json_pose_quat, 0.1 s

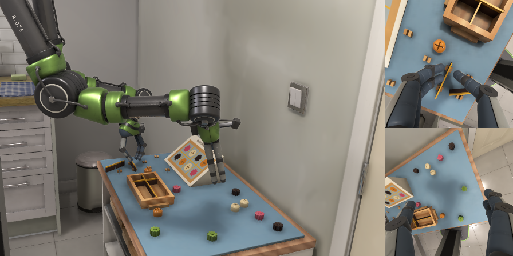R 629 -204 249, 25 23 -94, 0 -97 -24, 126, tips 0 -75 146, 12 74 147, -12 74 147. L 391 259 66, 15 -18 -97, -81 -59 -2, 16, tips 0 17 145, 12 -16 147, -12 -16 147. Base. Camera 441 -1228 683, 11 94 -31, 99 -10 5
{"right": {"position": [0.629, -0.204, 0.249], "rotation": [0.120, -0.985, 0.014, -0.125], "gripper": 0.126, "thumb": [0.000, -0.075, 0.146], "index": [0.012, 0.074, 0.147], "middle": [-0.012, 0.074, 0.147]}, "left": {"position": [0.391, 0.259, 0.066], "rotation": [0.044, 0.885, -0.451, 0.108], "gripper": 0.016, "thumb": [0.000, 0.017, 0.145], "index": [0.012, -0.016, 0.147], "middle": [-0.012, -0.016, 0.147]}, "base": [0.000, 0.000, 0.000]}

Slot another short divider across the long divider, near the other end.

{"right": {"position": [0.628, -0.205, 0.249]}, "left": {"position": [0.385, 0.279, 0.063], "rotation": [0.036, 0.835, -0.535, 0.124], "middle": [-0.012, -0.017, 0.147]}}
